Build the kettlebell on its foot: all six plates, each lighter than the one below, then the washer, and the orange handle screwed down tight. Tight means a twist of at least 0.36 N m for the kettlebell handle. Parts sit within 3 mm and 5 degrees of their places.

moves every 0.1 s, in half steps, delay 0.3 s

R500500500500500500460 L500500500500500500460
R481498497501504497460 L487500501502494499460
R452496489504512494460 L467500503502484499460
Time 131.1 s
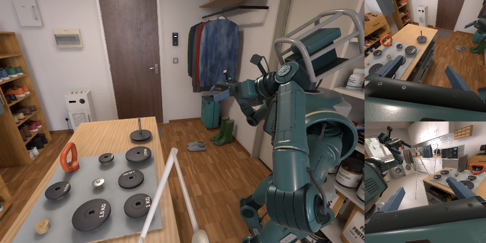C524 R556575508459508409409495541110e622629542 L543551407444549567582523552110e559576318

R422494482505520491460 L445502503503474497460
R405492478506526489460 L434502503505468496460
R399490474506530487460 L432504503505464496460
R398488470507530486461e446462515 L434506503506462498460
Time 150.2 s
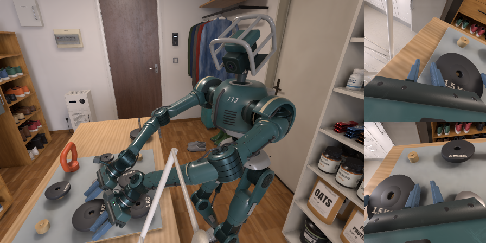C524 R407648383431557456446499584027e472598475 L430646348432558454444500583027e534583359

R527462472 L481462538
R533442480493494499500 L480442542504512505500
R543432496493498499500 L485434553505516507500
R551438520492506497500 L485438575505526507500
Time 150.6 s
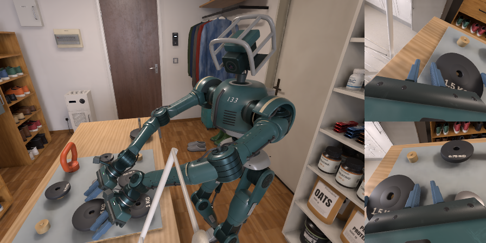C524 R407647384431558458447499585027e471597476 L429644349433559455445501583027e534582358

R557442546492516497500 L483444597505534507500
R564442563491522499500e469468558 L481442615505540507500e504460499
R566438568491526499500e473460552 L484436623507544506500
R566438568493526499500e480464542 L484436627506546504500
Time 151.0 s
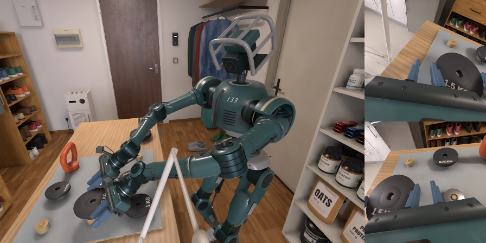C524 R411637394426559467458499591026e466594486 L430635356428559463455501589027e537576355

R566438568493526499500e484460536 L485438631506546504500
R564438569491526499500e487456531 L486436637507546506500
R565436571492528501500e488452530 L488436643509548505500
R563436567494528500500e491440525 L489436644509548505500
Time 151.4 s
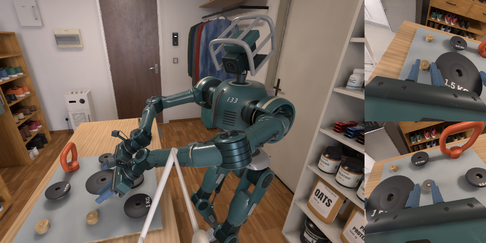C524 R420627414420558487483498599026e461586497 L429625373421559482479502598026e537567355

R560436564494526500500e494424517 L491436646509548505500e486478519
R551444553492522501500e499422513 L495442638509542505500e481466529
R541454533492514501500e502436506 L498454619510536504500
R526470507492504501500e504458499 L500468591
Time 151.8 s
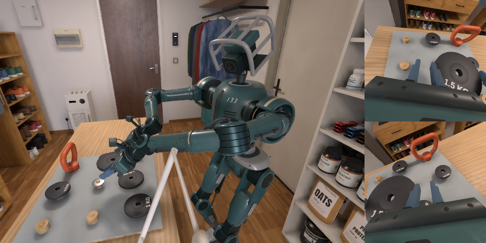C524 R429617435419558509510498599025e459575503 L428615392420559504506502600026e536560357

L501480566
R510486470
hold
hold
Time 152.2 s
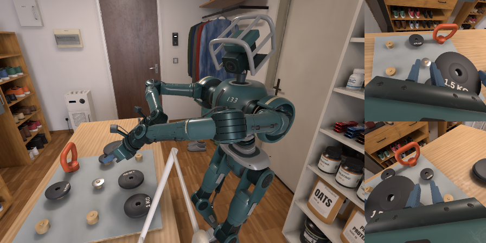C524 R434613444421558519522498598025e460566505 L427610402421559513518502598026e534554361

hold
L506488552510510503500
hold
B498497496
B496491488
B492483477
B489476468
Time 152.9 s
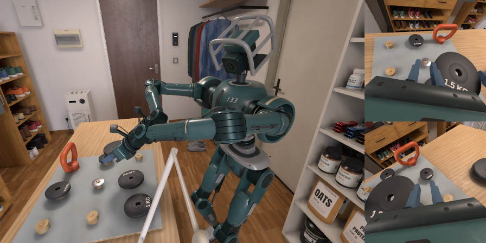C524 R434613444421558520522498597025e460566505 L427610402421559514518502598025e534554361

B486471461
L507486555 B484468458
B483466456
B484467457
